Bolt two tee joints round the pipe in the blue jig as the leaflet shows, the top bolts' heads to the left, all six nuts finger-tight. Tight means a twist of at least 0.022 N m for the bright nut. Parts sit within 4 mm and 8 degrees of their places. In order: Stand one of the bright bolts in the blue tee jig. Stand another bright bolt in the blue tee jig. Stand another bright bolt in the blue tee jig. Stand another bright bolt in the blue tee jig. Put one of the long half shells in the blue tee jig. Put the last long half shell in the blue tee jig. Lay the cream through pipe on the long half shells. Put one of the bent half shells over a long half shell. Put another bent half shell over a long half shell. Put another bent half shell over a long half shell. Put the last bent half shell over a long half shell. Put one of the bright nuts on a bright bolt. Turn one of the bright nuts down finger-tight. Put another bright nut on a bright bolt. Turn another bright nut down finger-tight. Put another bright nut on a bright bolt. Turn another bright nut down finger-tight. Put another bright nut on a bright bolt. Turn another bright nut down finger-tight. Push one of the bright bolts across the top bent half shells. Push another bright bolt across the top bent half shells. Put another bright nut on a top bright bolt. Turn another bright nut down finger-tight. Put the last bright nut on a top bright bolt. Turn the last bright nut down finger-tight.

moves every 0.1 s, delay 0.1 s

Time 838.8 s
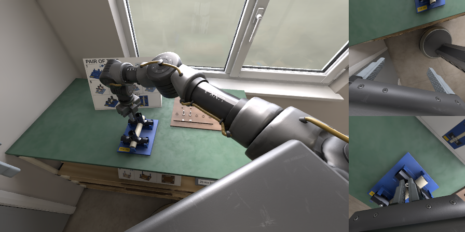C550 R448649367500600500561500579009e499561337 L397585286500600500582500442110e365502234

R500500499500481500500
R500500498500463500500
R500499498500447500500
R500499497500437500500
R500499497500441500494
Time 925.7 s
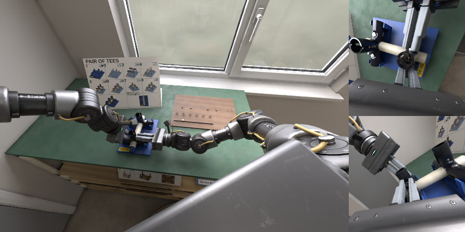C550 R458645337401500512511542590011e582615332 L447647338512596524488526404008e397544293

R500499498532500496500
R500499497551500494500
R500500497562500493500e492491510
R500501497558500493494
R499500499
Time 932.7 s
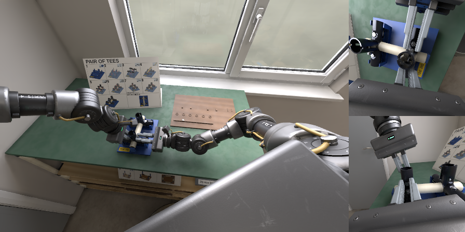C550 R458645337401500512512474596014e580613334 L447647338512596524488526404008e397544293

R500500500500500500500
R500499501468500504497
R500499502448500506500
R500500502438500507500
R500500502442500507506e505506493
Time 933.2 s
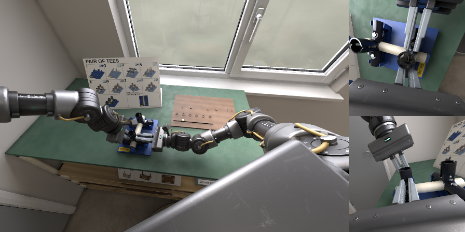C550 R458645337401500512512504599009e581613334 L447647338512596524488526404008e397544293

hold
R500500500499500500500
R500500499531500496500
R501499498552500494500
R500499497562500493500
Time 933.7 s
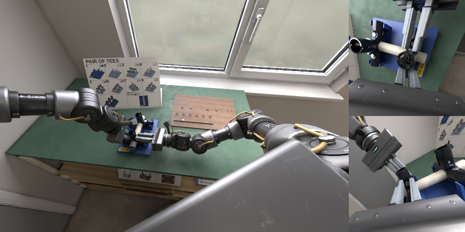C550 R458645337401500512512518598015e582614333 L447647338512596524488526404008e397544293

R499501497559500493494
R498500498533500496500
R500500500501500500500e498498502
R500499501468500504500e502501498
R500499502448500506500
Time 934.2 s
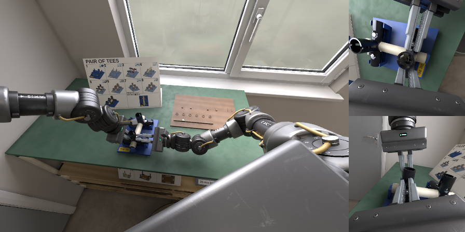C550 R458645336401500512512465593010e580612335 L447647338512596524488526404008e397544293

R500500503438500507500
R500500502441500507505
R500500501468500504500
R500500500499500500500
R501499499531500496500
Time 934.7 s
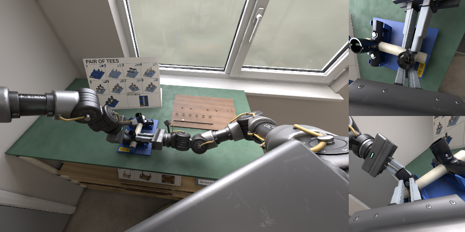C550 R457645337401500512511543590015e582615332 L447648338512596524488526404008e397544293

R501499498552500494500e494492509
R500500497562500493500
R498501497559500493494
R499501498533500496500
R500500500501500500500
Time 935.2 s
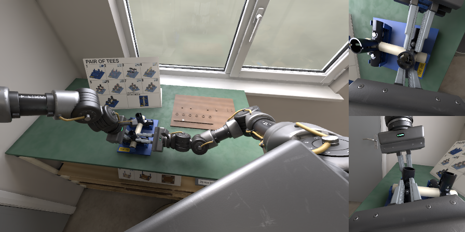C550 R457645336401500512511459590014e580612335 L447648338512596524488526404008e397544293

R500500501468500504500
R500499502448500506500
R500500503438500507500e506506494
R500500502442500507505
hold
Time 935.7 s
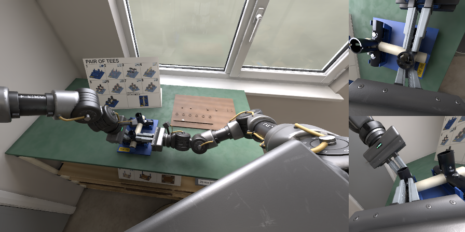C550 R457645337401500512512526596009e581614333 L447647338512596525488526404008e397544293

R500500500499500500500
R501499499531500496500
R501499498552500494500
R500500497562500493500e492492509
R498501497559500493495
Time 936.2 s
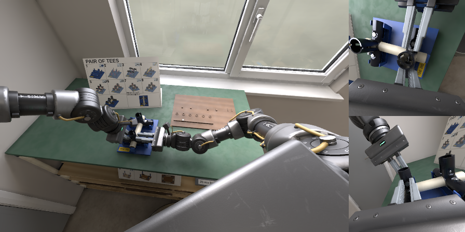C550 R458644337401500512512496599014e582614333 L447647338512596524488526404008e397544293

R498500499533500496500
R500500500501500500500
R500500501468500504497
R500500502448500506500
R500500502438500507500
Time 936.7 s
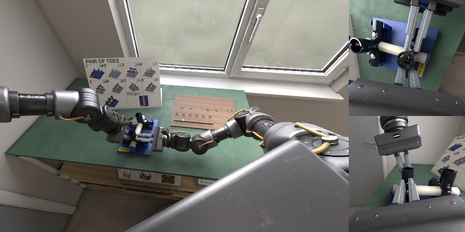C550 R457645337401500512512473596009e580613335 L447647338512596524488526404008e397544293

R500500502441500507506e505506493
R501500501468500504500
R500500500500500500500
R500499499531500496500
R500499497552500494500
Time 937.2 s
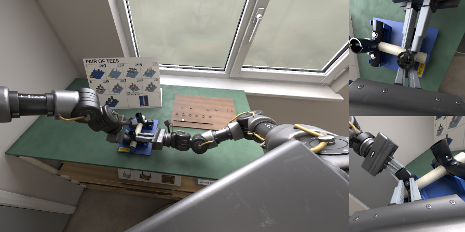C550 R458645337401500512511535593015e582615332 L447647338512596524488526404008e397544293

R500499497562500493500
R499501497558500493494e492493508
hold
R500500500500500500500
R500500501468500504500
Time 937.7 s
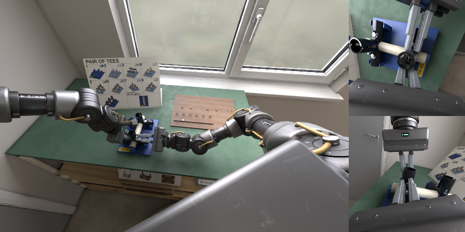C550 R457645336401500512511457589010e579612335 L447648338512596524488526404008e397544293

R500499502448500506500
R500500503438500507500
R500500503441500507505e505506493
R500500501468500504500
R501500500500500500500
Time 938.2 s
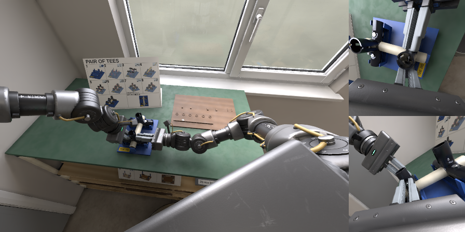C550 R458645337401500512511542590010e582615332 L447648338512596524488526404008e397544293

R501500498531500496500
R501499498552500494500
R499499497562500493500
R498500497559500494494e491493509
hold
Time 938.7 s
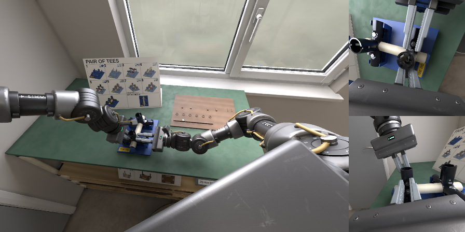C550 R458645337401500512512475596015e581613334 L447648338512596524488526404008e397544293

R500500500505500499500
R500500500493500501500
hold
R500500500499500500500
R500500500
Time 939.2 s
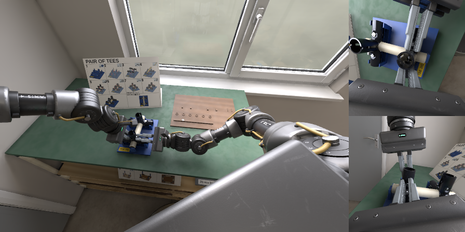C550 R457645336401499512511462592009e579612335 L447647338512596524487526404008e397544293

hold
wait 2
R500500501475500503500
R500500502450500506500
R500501502437500507500
R500501502441500506505
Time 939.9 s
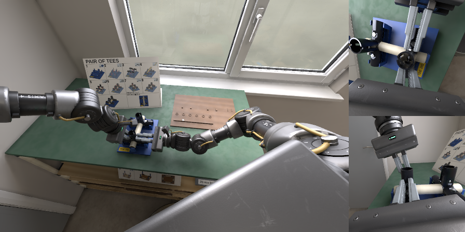C550 R457645337401500512512482598009e581613334 L447647338512596524488526404008e397544293

R500501501468500503500
R500500500499500500500e499498502
R501499499531500497500e496494507
R501499498551500494500
R500500497562500493500
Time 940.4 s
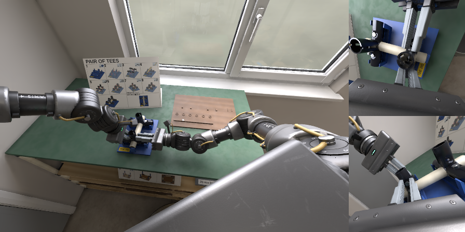C550 R458645337401500512511528595014e582614333 L447647338512596524488526404008e397544293

R498500497559500493495
hold
R499499500501500500500
R500499501469500504497
R500499502448500506500e504505494
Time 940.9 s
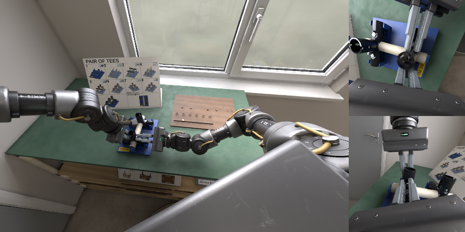C550 R457645336401500512511460591010e580612335 L447647338512596524488526404008e397544293

R500500503438500507500
R500500503441500507506
R501500501466500504500
R501500499499501500500
R500499498532501496500
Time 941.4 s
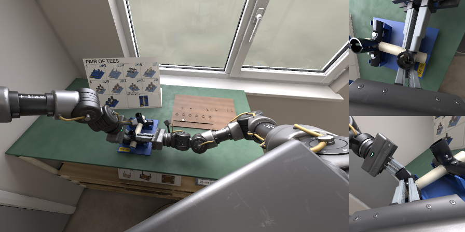C550 R458645337401500512511544589015e582615332 L447647339512596525488526404008e397544293

R500499498552500494500e494492509
R500500497561500493500
R499501498559500493494
R499501498532500496500
R499499500500500500500
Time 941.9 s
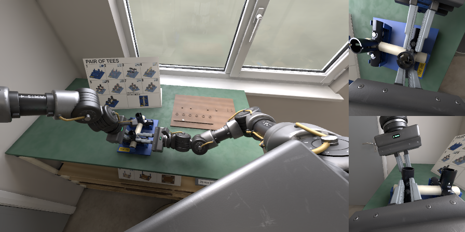C550 R458645336401500513512474596015e580613335 L447647338512596524488526404008e397544293

R500500501468500504500
R500500502448500506500e505504495
R501500503439500507500
R500500502441500507504
R500500501467500504500
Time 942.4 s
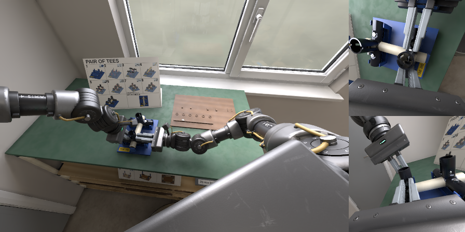C550 R457645337401500512512515598011e581614333 L447648338512596524488526404008e397544293

R501500500499500500500
R501499499532500497500
R500499498552500494500e494493508
R499500497561500493500
R499500497559500493500
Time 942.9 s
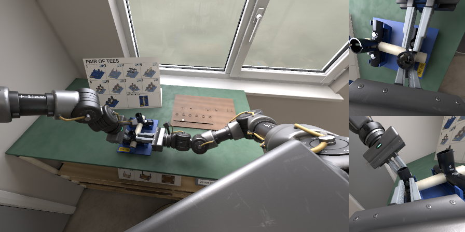C550 R458645337401500512512517598014e581614333 L447648338512596524488526404008e397544293

R499501498539500496500
R499500499517500498500
R500500500
R500499500500500500500
hold
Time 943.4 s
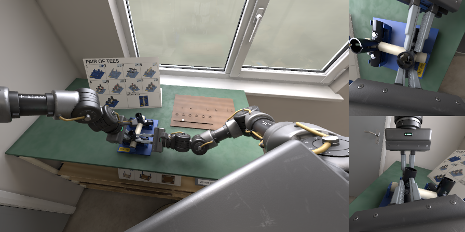C550 R457645336401500512511452587014e579612335 L447648338512596524488526404008e397544293

hold
R500500500493500501495
R500500501484500502500
R500500502465500504500e503502498
R500500502448500506500
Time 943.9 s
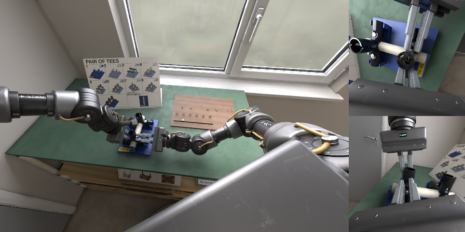C550 R457645337401500512512465593010e580613335 L447648338512596524488526404008e397544293

R500500502439500507497
R500500502441500507504
R500500501467500504500
R500500500499500500500
R501499498531500496500
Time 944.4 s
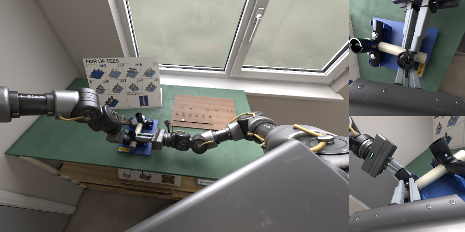C550 R457645337401500512511543590015e582615332 L447647338512596524488526404008e397544293

R501499497552500494500e494492509
R500500497561500493500
R498501498559500493500
R498501498540500495500
R499500499520500498492
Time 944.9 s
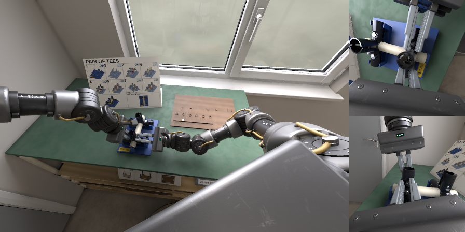C550 R457645336401500512512466593015e580613335 L447647338512596524488526404008e397544293

hold
R500499500499500500500
R500500500494500501500
R500499500492500501500
R500499500493500501500
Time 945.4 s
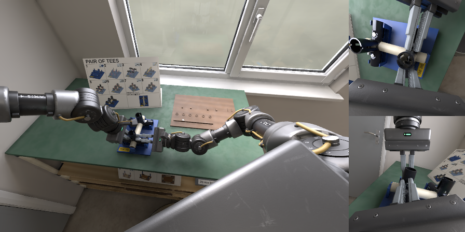C550 R457645336401500513511454588009e579612335 L447647338512596524488526404008e397544293

hold
hold
R500499500480500502500
R500499501463500504500
R500499501468500504500
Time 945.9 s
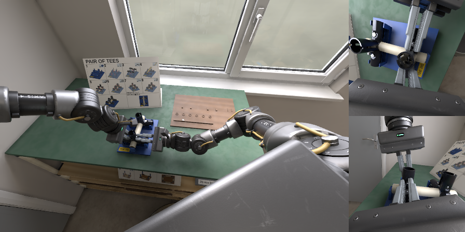C550 R457645336401500513512466593009e580613335 L447647338512596524488526404008e397544293

hold
hold
hold
R500500500484500502500e499500500
R500500501467500504500
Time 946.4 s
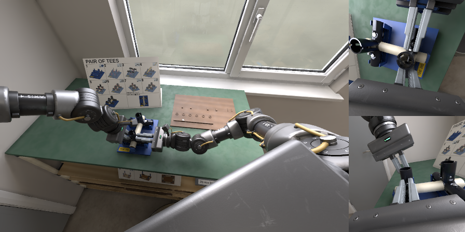C550 R457645337401500513512494599009e581614333 L447647338512596524488526404008e397544293

R500500501458500505500
R500500501460500505500
R500500501473500503500
hold
hold
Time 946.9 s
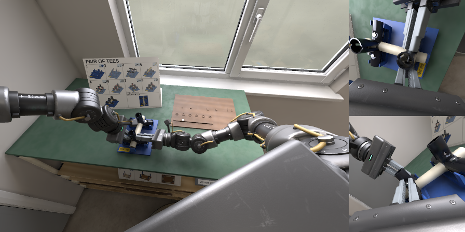C550 R457645338401500512511548587009e582615332 L447647338512596524488526404008e397544293

hold
R500500499507500500506
R500499499518500498500
R500499498536500496500
R501499498552500494500
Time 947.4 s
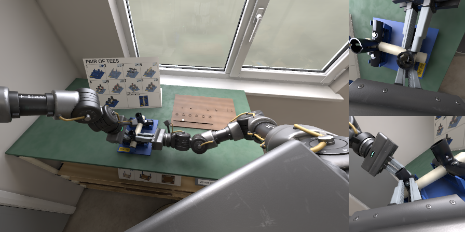C550 R457645337401500512512535593015e582615332 L447647338512596525488526404008e397544293

R500501497561500493500e492492510
R499501497558500493500
R498500498540500495500
R499500499519500498492
hold
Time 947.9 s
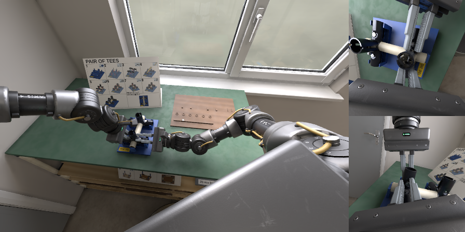C550 R457645336401500512511452587015e579612336 L447647338512596524488526404008e397544293

R500500500498500500500
R500500500494500500500
R500500500492500501500
R500500500494500501500
hold
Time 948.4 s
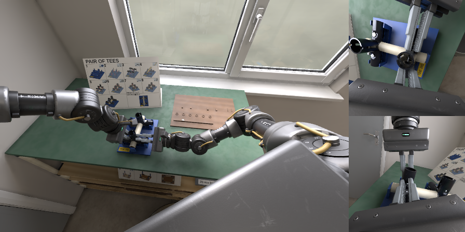C550 R457645336401500513511457589009e579612335 L447647338512596524488526404008e397544293

hold
R500500500479500502500
R500500501462500504500
R500500501468500504497
hold
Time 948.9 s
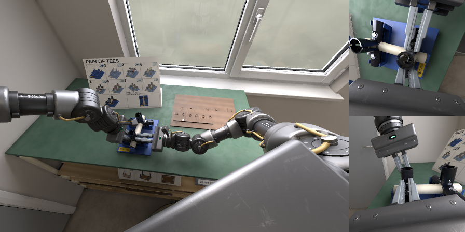C550 R457645337401500512512482598010e580613334 L447647338512596524488526404008e397544293

hold
hold
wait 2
R499499500500500500510 L500500500500500500512
R499499500500500500506
hold
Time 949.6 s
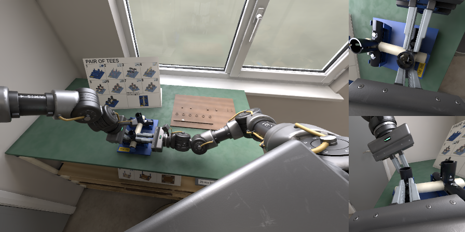C550 R457645337401500513513493599018e581614334 L447647338512596524488526404008e397544293

R500500500
hold
hold
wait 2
R507498500500500497500
R520495500501500493500
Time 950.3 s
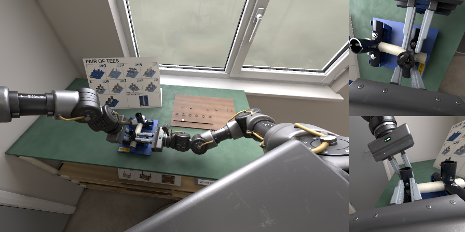C550 R457645337401500513513493599016e581614334 L447647338512596524488526404020e397544293

R532493505502499486500 L495496501
R539496513504498477500e534449522 L487490504
R539499521505498471504e529438526 L483486514
R537502525505497468500 L487488529
R536504527504496468500 L495492542500500500496
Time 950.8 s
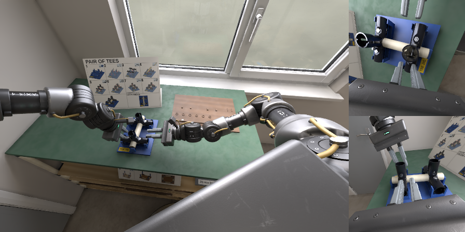C550 R472643341405528512508485599019e594596341 L443644341512596524487526404020e395542292

R538505530504495467500 L503495549
R539506530504494467500 L508499547
R538505530503493467500 L510503539
R536505529502493466500 L509507527
R536506529502493466500e464455518 L508511513
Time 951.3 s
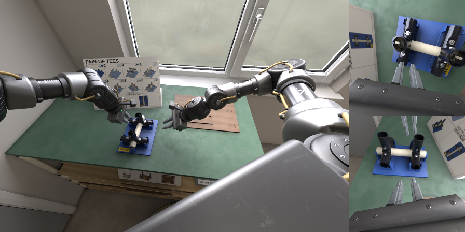C550 R490645355431572508489479597020e595569350 L444642362512596524487525404016e408545298

R536507530501492466500 L505510505
R536509530500491467500
R533512526499491469500 L501501500
R528516522499492471500
R520518516499494477500
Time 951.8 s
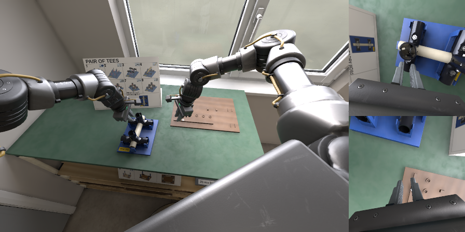C550 R509649369478598502467490594020e577552357 L446646366512596524487526404016e413549300

R510518509499497486500
R504514503
hold
R501502500
hold
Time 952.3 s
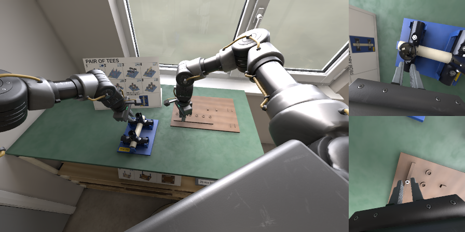C550 R514657373500600500460500592020e564553359 L447646366512596524487526404016e413548300

hold
R499506500 L500502500
R500512500 L502504501
R501511500 L504504501
R500506500500499500486 L504502500
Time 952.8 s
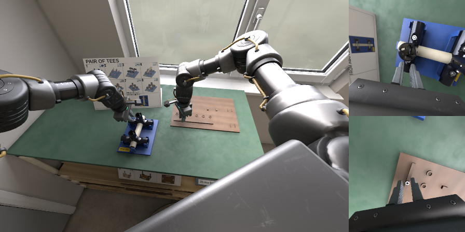C550 R514659373500600500461500592020e563555359 L447647366512596524487526404016e414549300

L503501500500499500500
L503500499
hold
L501500500
hold
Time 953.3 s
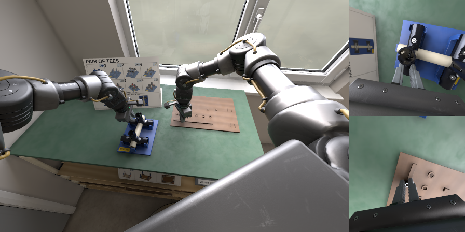C550 R514661373500600500460500592009e562556359 L448647366512596524488526404016e415550301

hold
hold
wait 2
R495489499501503508500 L502500500
R489478497502507518500 L503500499500500500484
R481474495502509527500 L503499499
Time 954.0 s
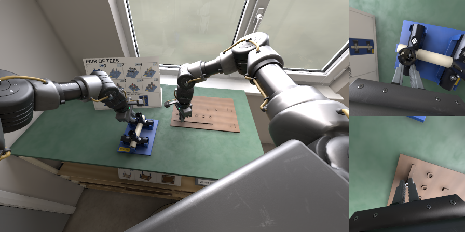C550 R513658373493600501462497592009e565556359 L449648366512596524488526404016e415550300

R474479493501510532500
R468484492499511534500
R465486492498511536500
R464487492497510536500e537532483
R464487492496509536500
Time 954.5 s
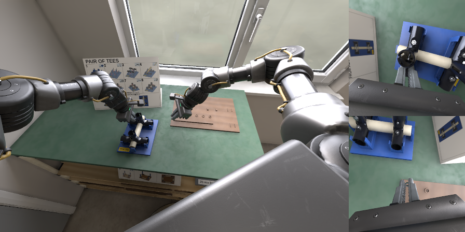C550 R498649369443582507486482597009e590562353 L449647366512596524488526404008e415550301

R465487491496508536500
R466488492495507536500
R465489492494506536500 L501500500
R464490493494505537500 L502500500
R464493493493503536500 L503500500
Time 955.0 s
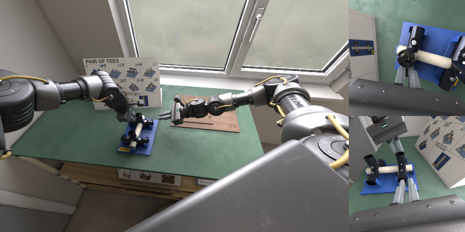C550 R481643366408536511507489599009e598582345 L449647366512596524488526404008e415550301

R466497494494502534500 L503500499
R472503496496501523500
R480508498
R488507500
R494504499
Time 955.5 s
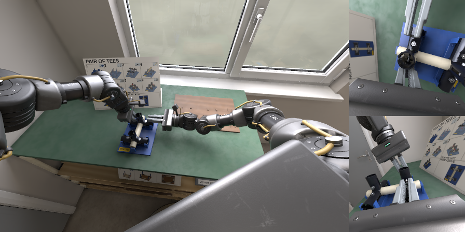C550 R468643364401500512512500599009e586605338 L450647366511596524488526404008e416550301

hold
R500500500500501500500
hold
hold
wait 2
R497500498514500499500
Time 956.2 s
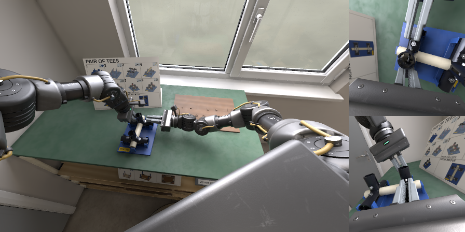C550 R466644364401500513513500599009e584607338 L450647366511596524488526404008e416550301

R493500497528499497500
R491500497536499496500e488494508
R492499498534500496500e488493508
R493500498522500497500
R495500499
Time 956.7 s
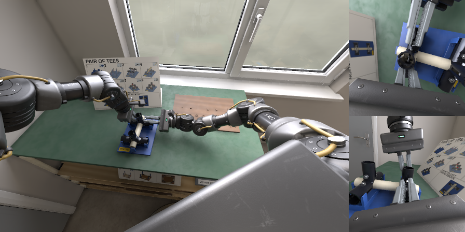C550 R463645363401500512511458590009e580605340 L450647366511596524488526404008e416550301

R497500500
R498500500
R498500500498500500500
R498500500494500501500
R499499501480500503500
